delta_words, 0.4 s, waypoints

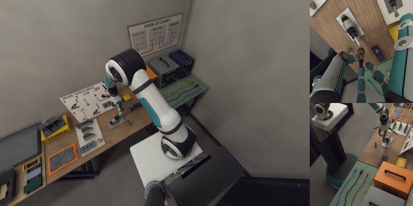R -304 766 496, 0 100 -1, 82 0 58, 23, tips 0 -19 147, 112 -36 129, 11 16 146, -11 16 146, -113 -36 129. Base. Camera 1006, 0 83 56, 100 0 0

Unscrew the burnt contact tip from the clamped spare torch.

R right 0 cw 48 open 1t500500500i500500500m500500500r500500500l501500501 B500500500
